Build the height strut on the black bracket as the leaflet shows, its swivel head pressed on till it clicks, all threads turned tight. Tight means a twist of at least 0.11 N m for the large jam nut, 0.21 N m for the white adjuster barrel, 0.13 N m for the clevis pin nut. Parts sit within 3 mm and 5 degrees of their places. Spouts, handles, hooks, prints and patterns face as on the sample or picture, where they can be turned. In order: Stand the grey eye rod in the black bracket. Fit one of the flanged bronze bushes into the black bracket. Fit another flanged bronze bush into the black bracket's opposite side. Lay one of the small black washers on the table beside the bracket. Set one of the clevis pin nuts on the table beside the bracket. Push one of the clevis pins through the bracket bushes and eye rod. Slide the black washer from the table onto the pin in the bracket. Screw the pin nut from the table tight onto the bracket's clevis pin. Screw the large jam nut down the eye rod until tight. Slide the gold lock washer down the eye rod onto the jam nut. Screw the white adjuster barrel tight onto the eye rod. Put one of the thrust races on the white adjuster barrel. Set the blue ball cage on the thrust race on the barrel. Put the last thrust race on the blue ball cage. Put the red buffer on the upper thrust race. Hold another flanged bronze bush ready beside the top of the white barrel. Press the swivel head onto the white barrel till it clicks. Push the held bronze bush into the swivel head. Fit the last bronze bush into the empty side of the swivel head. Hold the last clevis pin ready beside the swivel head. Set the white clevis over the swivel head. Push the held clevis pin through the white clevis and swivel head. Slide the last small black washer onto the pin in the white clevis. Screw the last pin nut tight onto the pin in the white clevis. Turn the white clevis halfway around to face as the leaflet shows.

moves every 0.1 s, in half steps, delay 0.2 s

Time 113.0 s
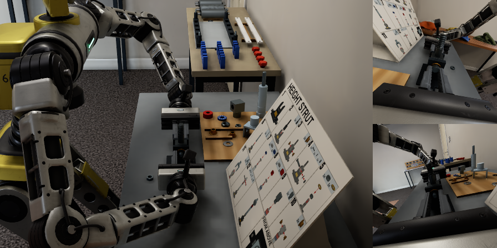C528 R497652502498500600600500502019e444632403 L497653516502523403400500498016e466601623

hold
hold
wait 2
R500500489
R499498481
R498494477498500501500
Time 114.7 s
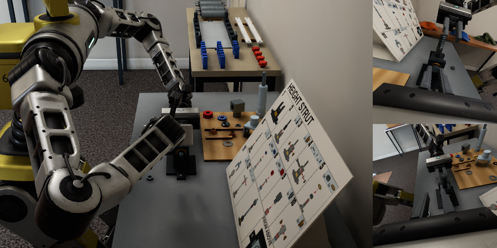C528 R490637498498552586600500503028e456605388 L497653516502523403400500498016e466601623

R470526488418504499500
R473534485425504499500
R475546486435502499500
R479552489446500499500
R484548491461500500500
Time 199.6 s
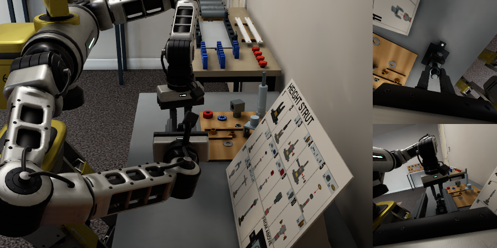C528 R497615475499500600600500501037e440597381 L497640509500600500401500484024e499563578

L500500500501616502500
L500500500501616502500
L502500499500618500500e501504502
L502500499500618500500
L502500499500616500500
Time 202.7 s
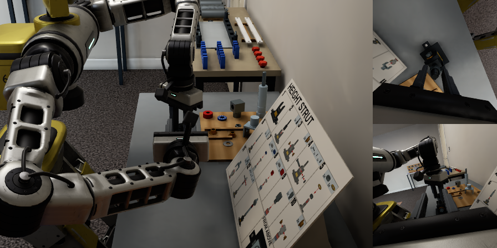C528 R497615475499500600600500501037e440597381 L497640509500600500423500563036e499566578

L500500500500398500500
L500500500500414500500
L500500500500436500500e498488494
L500500500500464500500
hold
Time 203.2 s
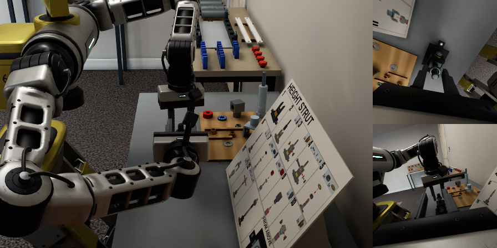C528 R497615475499500600600500501037e440597381 L497640509500600500403500474036e499564578

hold
L500500500500510500484
L500500500500526500500
L500500500500562500500
L500500500500594500490
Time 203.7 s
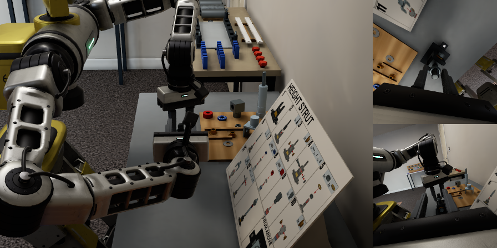C528 R497615475499500600600500501037e440597381 L497640509500600500408500462024e499562577

L500500500500608500490
L500500500500612500490
L500500500500612500500
L500500500498608501500e500506500
L500500500498592501500
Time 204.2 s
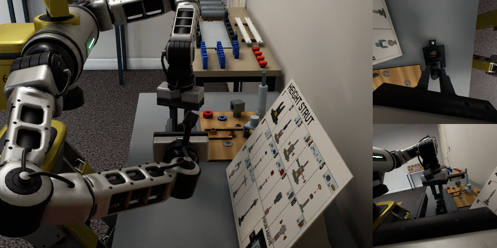C528 R497615475499500600600500501037e440597381 L497640509500600500410500543023e499565578

L500500500500572500500
L500500500500560500500
L500500500500556500500
L500500500500554500500
L500500500500554500500
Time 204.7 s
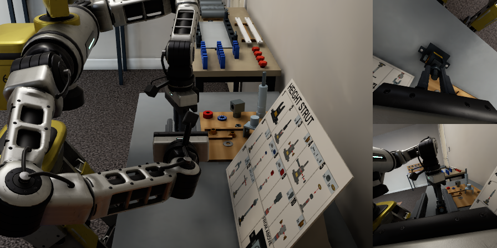C528 R497615475499500600600500501037e440597381 L497640509500600500469500595023e499567579

L500500500500556500500
L500500500500552500500
L500500500500532500500
hold
L500500500500508500500
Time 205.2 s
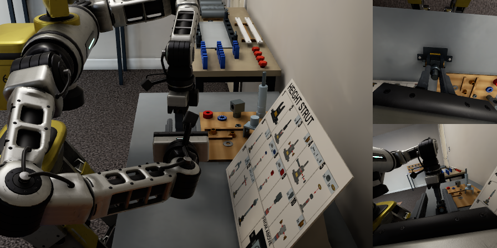C528 R497615475499500600600500501037e440597381 L497640509500600500518500598024e499568579

hold
hold
L500500500500506500513
hold
hold
hold
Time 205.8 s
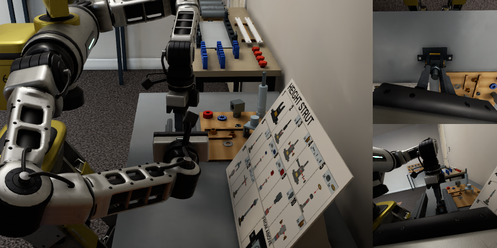C528 R497615475499500600600500501037e440597381 L497640509500600500522500597029e499568579

hold
hold
L500488500e498488501
L500474500e496480501
L500464500e495478504
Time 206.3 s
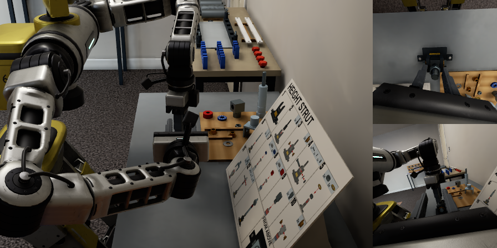C528 R497615475499500600600500501037e440597381 L497640509500600500524500597037e499568579

L503460503500498500500
L514468514500490500500
L530482527500480500509
L550496547501466502500
L569504563501454502500
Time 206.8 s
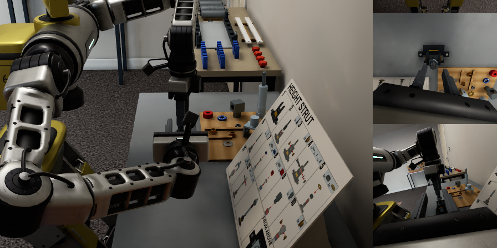C528 R497615475499500600600500501037e440597381 L498632510500600500521500598037e498563581

L581510576500446500500
L587514582500442500500
L590516583500442500500
L589518581502442499500e486508531
L589520581502440499500e491508521
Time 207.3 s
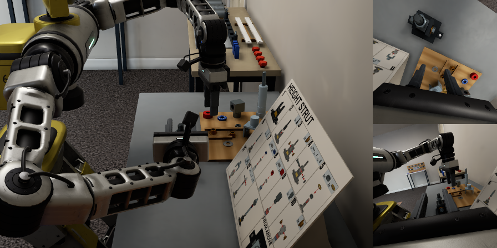C528 R497615475499500600600500501037e440597381 L518633528499600499477500597046e494565595

L589520581501442497500e495514515
L587526580502444499500e498522507
L583530575500446500500e505524496
L569534561499454498500
L551536544501468497500
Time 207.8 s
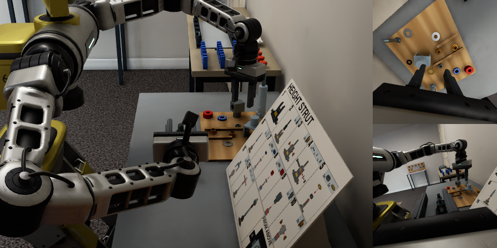C528 R497615475499500600600500501037e440597381 L544639553499600500425499566046e492570600

L528544523502482499500
L509548507
L503540501
L500528500
L499516498
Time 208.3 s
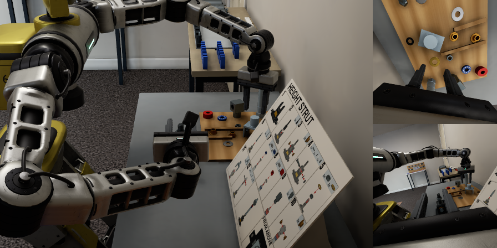C528 R497615475499500600600500501037e440597381 L553651562499600500413499548046e494577598

hold
hold
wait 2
L500506500500500500493
L500514500
L499528498
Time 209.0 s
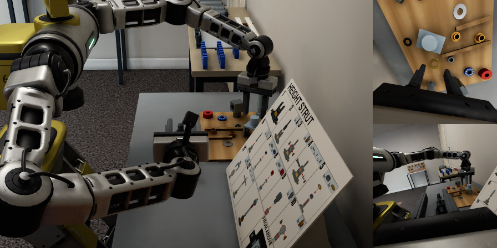C528 R497615475499500600600500501037e440597381 L553654562500600500413500549046e494579597

L499536498
L500536500
L500528500
L500520500
L500512500
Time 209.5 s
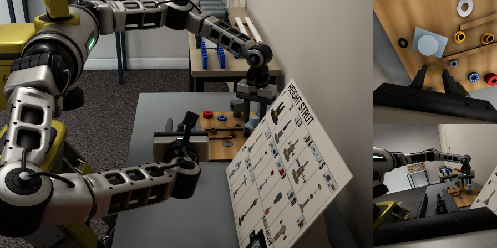C528 R497615475499500600600500501037e440597381 L553660562500600500413500549039e495583596

hold
hold
L500502500500500500461
hold
hold
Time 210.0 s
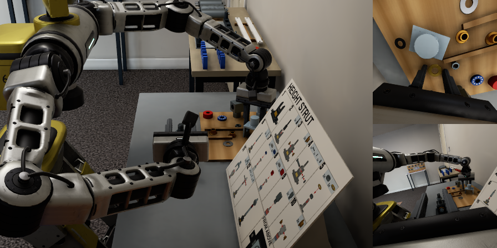C528 R497615475499500600600500501037e440597381 L554664562500600500413500549039e495584595

hold
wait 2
L500490500
L497476499
L493456494
L487442488
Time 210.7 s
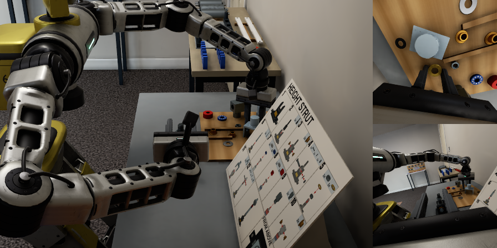C528 R497615475499500600600500501037e440597381 L553663562500600500413500549033e495584596

L478422481
L467406470e491442514
L454402458
L441410448
L429430437
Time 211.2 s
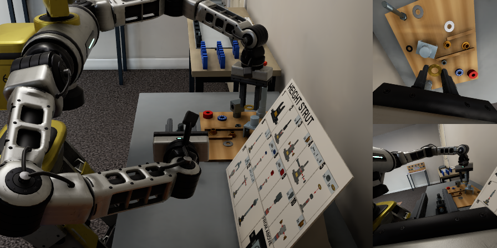C528 R498614475499500600600500501037e440597381 L548645557501600500413500549033e492573600

L418454427
L413476418
L410490417e508474471
L408498417e512478463
L408498417
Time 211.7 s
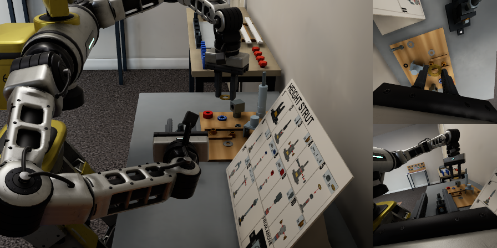C528 R497615475499500600600500501037e440597381 L526628536500600500413500549033e491562599

L415500424
L424500431
L441502446
L460504464
L480510482
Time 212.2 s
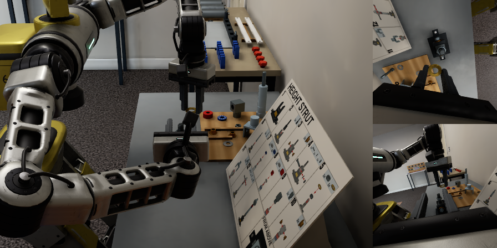C528 R497615475499500600600500501037e440597381 L503628515500600500413500549033e495558587

L493514492
hold
L500502500
hold
hold
